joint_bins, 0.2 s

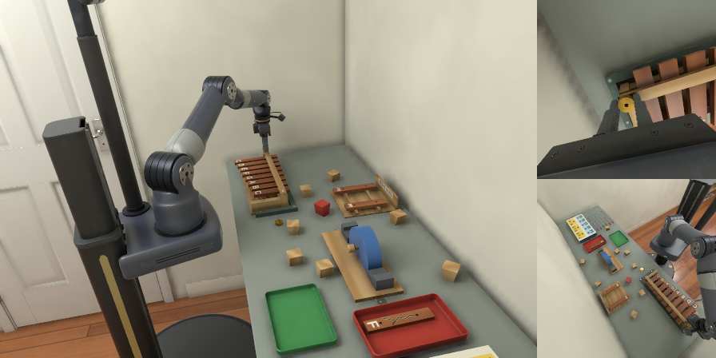R joints -44 71 34 0 75 60, 525 456 85, 0 0 -100, -26 -97 0, 27. Torso joints 525. Base. Camera -17 -1040 737, 30 84 -45, 92 -38 -9

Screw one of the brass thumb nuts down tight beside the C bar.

128 128 129 129 128 212 44 128 128 128 128
